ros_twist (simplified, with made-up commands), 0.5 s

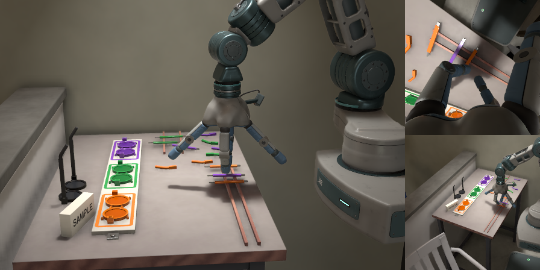R 346 -145 64, 0 1 -100, 36 93 0, 18, tips 0 -19 158, 124 0 138, 0 19 157, -124 0 138. Base. Camera 658 936 494, -22 -93 -31, -97 23 0

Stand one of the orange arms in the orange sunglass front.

twist: {linear: {x: 0.016, y: -0.031, z: -0.007}, angular: {x: 0.00, y: 0.01, z: 0.37}}
gripper: {position: 0.018}
thumb: {thumb_x: 0.000, thumb_y: 0.000, thumb_z: 0.000}
index: {index_x: 0.000, index_y: 0.000, index_z: 0.000}
middle: {middle_x: 0.000, middle_y: 0.000, middle_z: 0.000}
ring: {ring_x: 0.000, ring_y: 0.000, ring_z: 0.000}
cmd_vel: {linear: {x: 0.000, y: 0.000}, angular: {z: 0.000}}
